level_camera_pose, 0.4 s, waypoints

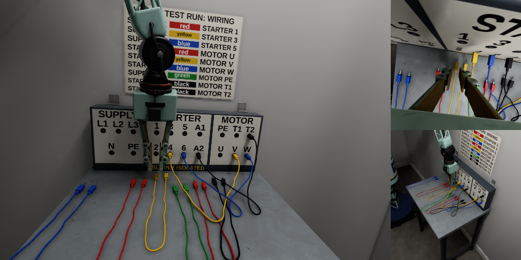R -113 272 598, -1 99 14, 99 -1 14, 22. Base. Camera 337, 2 24 97, 100 -7 0
R472568400499599514599499514022 B500500500

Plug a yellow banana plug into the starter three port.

R478574401498599514599500514022
